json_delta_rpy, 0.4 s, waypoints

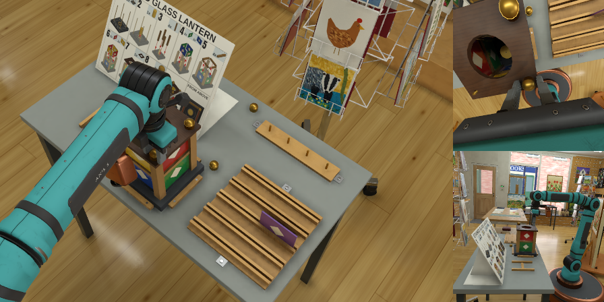R 502 100 212, 0 0 -100, -1 -100 0, 33. Camera 78 -397 1172, 46 32 -83, 62 -78 4

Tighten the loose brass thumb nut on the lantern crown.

{"arm": {"position": {"x": 0.3, "y": -0.5, "z": 0.0}, "rotation": {"roll": -0.1, "pitch": 0.5, "yaw": 0.0}, "grip": 0.00}}
